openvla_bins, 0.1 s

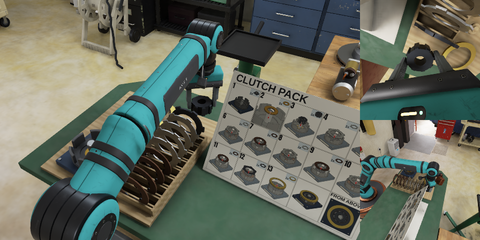R 68 -53 996, 1 76 65, -99 9 -9, 68. Base. Camera 1629, -1 -76 -65

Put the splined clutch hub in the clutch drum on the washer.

114 121 122 128 126 125 134 128 128 128
